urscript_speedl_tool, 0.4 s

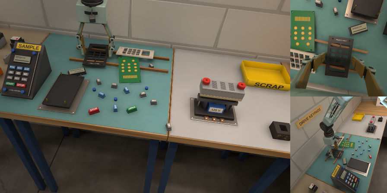R -190 635 944, 0 100 0, -100 0 3, 116. Camera 669, 5 70 71, 100 -6 0

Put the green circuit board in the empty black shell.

speedl(in_tool([0.047, -0.060, -0.110, 0.01, -0.04, -0.03]), a=5)
rq_move(94)
